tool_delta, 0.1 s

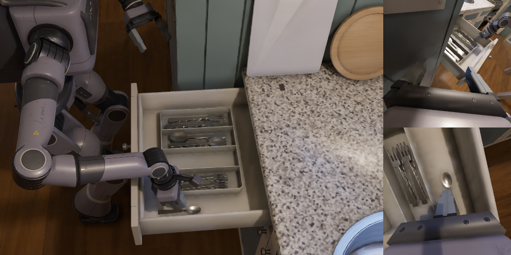R -23 1146 582, 30 95 -5, -6 -3 -100, 0. L -111 988 1076, 52 51 -69, -74 -14 -66, 94. Camera 1935, 1 80 60, 100 -1 0

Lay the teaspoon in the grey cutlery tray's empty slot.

R500506499497515511501
